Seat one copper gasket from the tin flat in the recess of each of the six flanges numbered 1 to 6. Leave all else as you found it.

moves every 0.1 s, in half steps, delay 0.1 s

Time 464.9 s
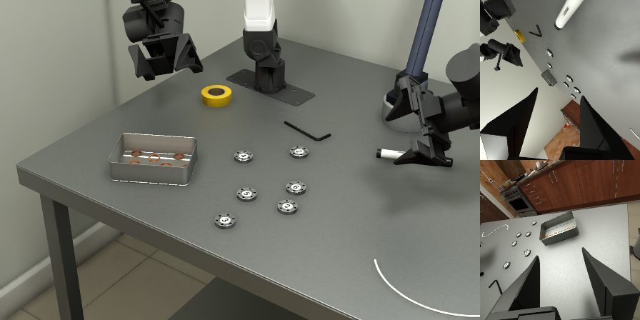C532 R459665597500545411402520510075 L559664538416546528506560420075

hold
R499498497503494508500 L500500489498494495500
R494494493508486523500 L499502471496484485500
R491490485513474540500 L504502451491472475500
R492488477518464554460 L511502435487464464500
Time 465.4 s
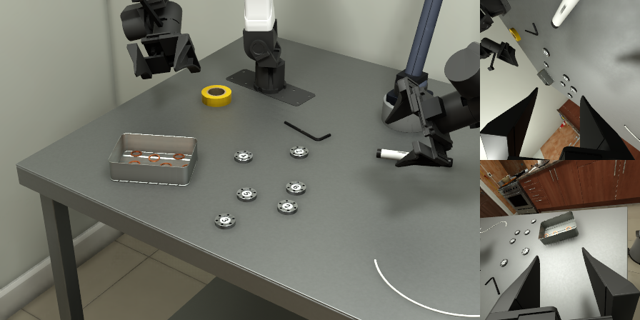C532 R459665596501547412401512506075 L559665535417551523514558420075

R494488473520456561460 L519502430486462461500
R495488472520452565475 L526502435485464463500
R494488469519450567500 L527502446489472469500
R495488467519450567500 L523500462492480477500
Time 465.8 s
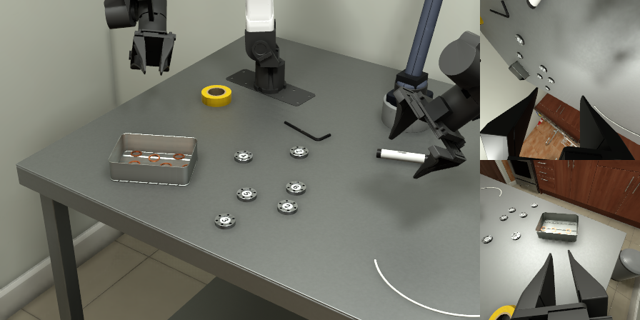C532 R458663592504557418404478480028 L562666524427569501541546421075

R495490467517450566500 L515498476495486487500
R495490467517448566500 L507498488
R495492467515448565500
R495492467515446565500
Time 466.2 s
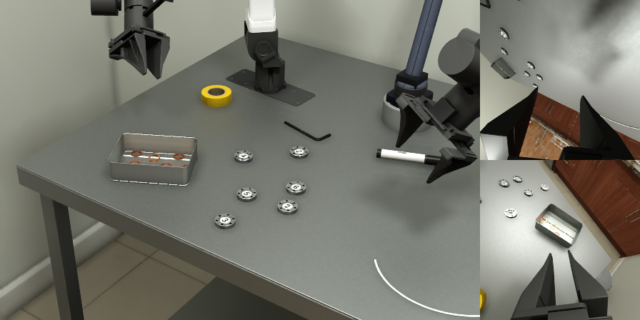C532 R457662586503567426430449451028 L565666520433574495550540423075

R495494467514446563500
R496496463514444563500
R495498461513444560500
R496504459514444558500
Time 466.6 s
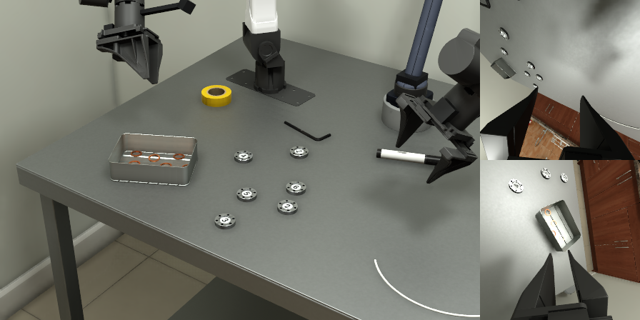C532 R457661580501573432471435429028 L565666520433574495550540423075

R494506458514442558500
R497508457515442556500
R497508455515440556500
R500510454513440556500
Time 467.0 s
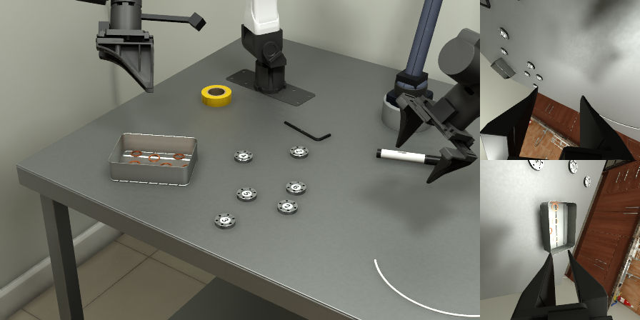C532 R456662573497578438519440423028 L565666520433574495550540423075

R503512453514438554500
R505512454515438552500
R505514452516436553500
R507518449517436551500
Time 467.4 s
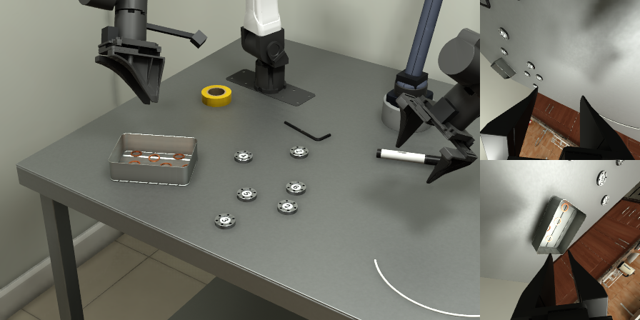C532 R457664565493582443563459434028 L565666520433574495550540423075

R511522448518434549500
R518526449519434547500
R519528456519438543500
R519528465517444536500
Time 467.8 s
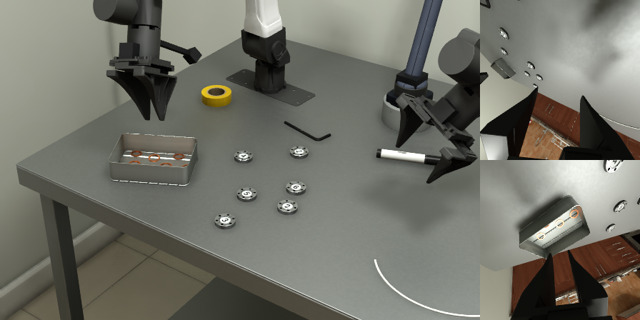C532 R460669557490586449591487461028 L565666520433574495550540423075

R516526474514456528500
R512522481512468518500
R509516489508480512500
hold
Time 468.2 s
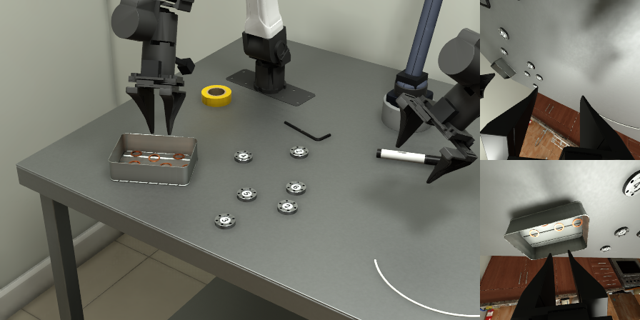C532 R463672553489588454599504485028 L565666520433574495550540423075

hold
hold
R505522498501498498500
R510536498500498496500
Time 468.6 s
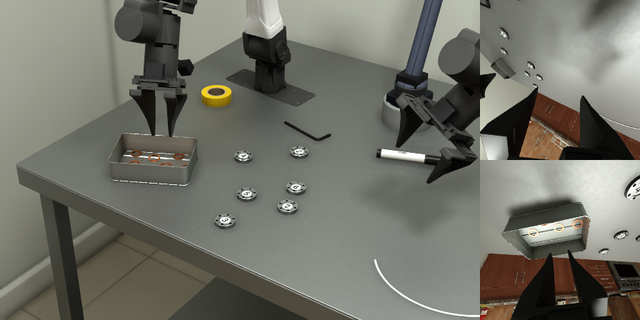C532 R463673552489588454599506487028 L565666520433574495550540423075

R511548500
R508552501
R504556500
R503556499
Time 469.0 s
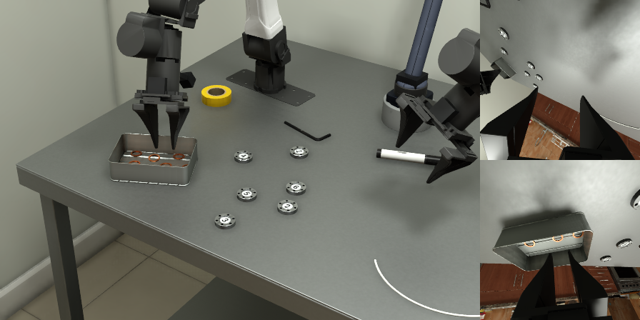C532 R464680553490588454599505488028 L565666520433574495550540423075

R503550499
R504538500
R504526502
R504516500
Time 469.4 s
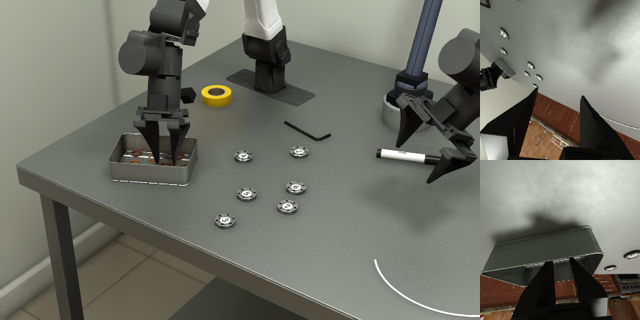C532 R464688552490588454599505488028 L565666520433574495550540423075

hold
hold
R505510504501500498491
hold
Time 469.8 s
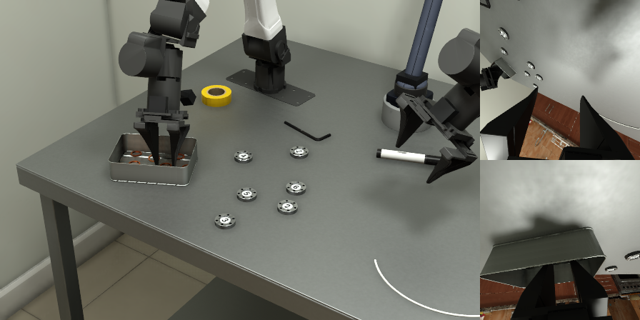C532 R464688552490588453599505488028 L565666520433574495550540423075

R507512503503498497491
hold
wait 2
R502478501501500498500
R504446502499498502500
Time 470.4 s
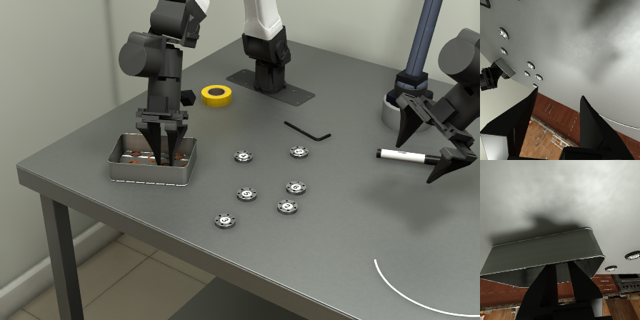C532 R464688552490587453599505488020 L565666520433574495550540423075

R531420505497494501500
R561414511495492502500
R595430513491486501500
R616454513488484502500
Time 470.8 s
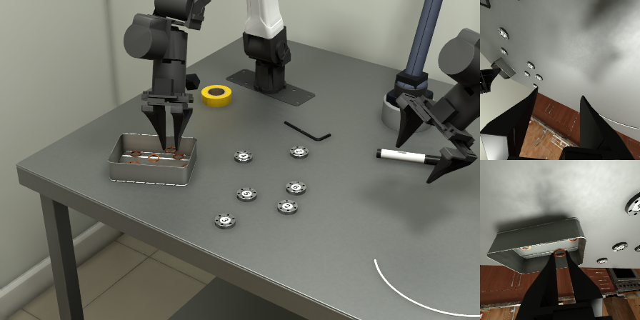C532 R468678553491587452599505490020 L565666520433574495550540423075

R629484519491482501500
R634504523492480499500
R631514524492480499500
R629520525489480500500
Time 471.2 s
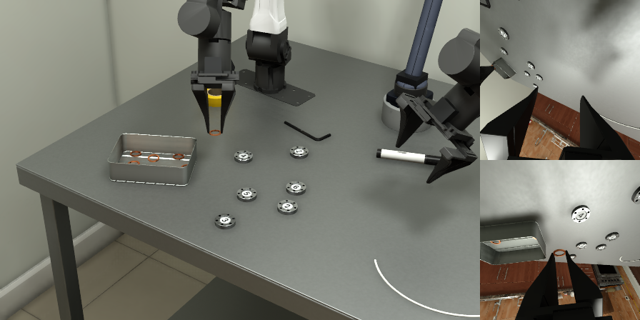C532 R489673555496584446600505501020 L565666520433574495550540423075

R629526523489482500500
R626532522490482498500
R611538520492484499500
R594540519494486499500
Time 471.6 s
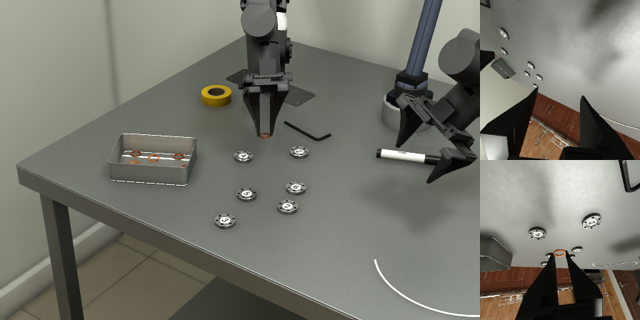C532 R512677559503581441599504512020 L565666520433574495550540423075

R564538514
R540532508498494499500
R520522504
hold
